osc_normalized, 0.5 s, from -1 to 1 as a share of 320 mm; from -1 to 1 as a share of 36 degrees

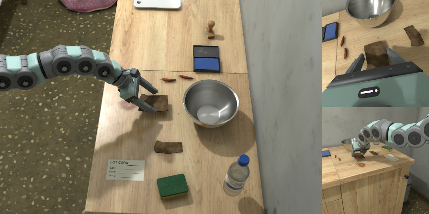R 323 -575 47, 10 -66 -74, -99 -15 0, 80. Base. Camera -468 -766 1187, 56 11 -82, 21 -98 1

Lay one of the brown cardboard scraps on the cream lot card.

[-0.230, 0.047, 0.006, 0.000, 0.000, 0.000, -0.33, 0.000, 0.000, 0.000]
